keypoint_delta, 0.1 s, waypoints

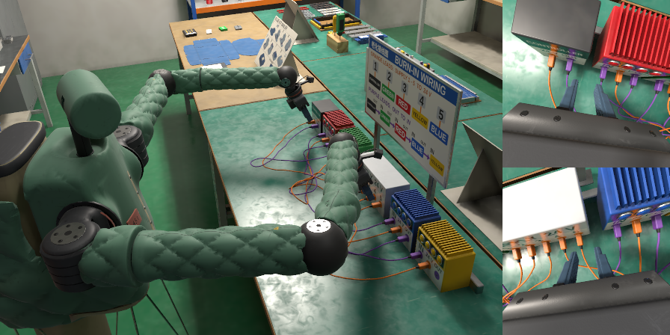R 309 918 1294, 42 90 10, 22 0 -97, 31. L 173 909 1859, 41 91 10, 23 0 -97, 31. Camera 1024, -4 52 85, 100 7 0

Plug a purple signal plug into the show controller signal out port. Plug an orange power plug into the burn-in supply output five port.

R491482489491500537508500459 L495483472508501461492500540
